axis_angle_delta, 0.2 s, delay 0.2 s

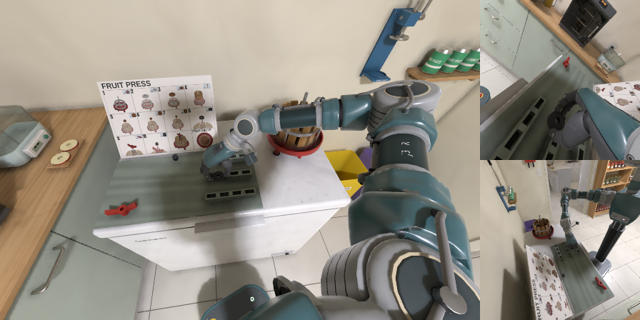R 471 -132 84, 1 0 -100, 26 97 0, 32, tips 15 22 124, 24 70 125, 6 69 125, -10 41 57, -22 40 52. Base. Camera 122 -39 598, 56 -29 -77, -46 -89 0

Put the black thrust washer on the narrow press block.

position: 1.4 -9.1 5.2; rotation: -0.01 -0.08 -1.00 6.0; gripper: 1.8; thumb: 0.2 2.1 -0.5; index: -0.2 -1.2 -0.3; middle: 0.0 -1.0 -0.3; ring: 0.0 0.0 0.0; little: 0.1 0.0 0.0
base: 0.0 0.0 0.0
